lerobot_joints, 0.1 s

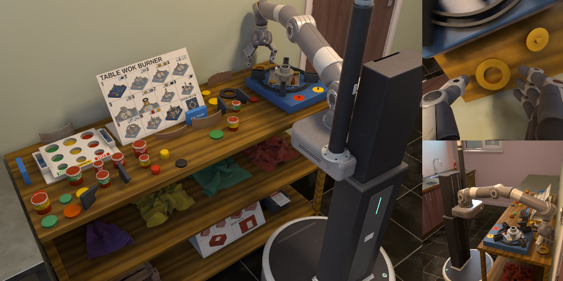R joints 14 69 1 34 -29 93 -110, 806 -179 51, 0 0 -100, 36 93 0, 101, tips 0 -63 176, 30 61 178, 0 61 178, -30 61 178. Torso joints 742. Base. Camera -755 1002 1010, 70 -39 -60, -51 -86 -4
{"j1.pos": 13.8, "j2.pos": 68.6, "j3.pos": 1.1, "j4.pos": 33.7, "j5.pos": -28.8, "j6.pos": 93.0, "j7.pos": -110.1, "grip.pos": 66, "thumb_x.pos": 0.0, "thumb_y.pos": -63.1, "thumb_z.pos": 175.8, "index_x.pos": 30.3, "index_y.pos": 61.0, "index_z.pos": 177.8, "middle_x.pos": 0.0, "middle_y.pos": 61.0, "middle_z.pos": 177.9, "ring_x.pos": -30.3, "ring_y.pos": 61.0, "ring_z.pos": 178.1, "t1.pos": 742.4, "forward.pos": 0.0, "left.pos": 0.0, "turn_left.pos": 0.0}

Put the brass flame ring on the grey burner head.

{"j1.pos": 13.9, "j2.pos": 69.4, "j3.pos": 1.3, "j4.pos": 34.6, "j5.pos": -28.2, "j6.pos": 90.9, "j7.pos": -108.8, "grip.pos": 67, "thumb_x.pos": 0.0, "thumb_y.pos": -63.6, "thumb_z.pos": 175.8, "index_x.pos": 30.3, "index_y.pos": 61.0, "index_z.pos": 177.8, "middle_x.pos": 0.0, "middle_y.pos": 61.4, "middle_z.pos": 177.9, "ring_x.pos": -30.3, "ring_y.pos": 61.1, "ring_z.pos": 178.0, "t1.pos": 742.4, "forward.pos": 0.0, "left.pos": 0.0, "turn_left.pos": 0.0}
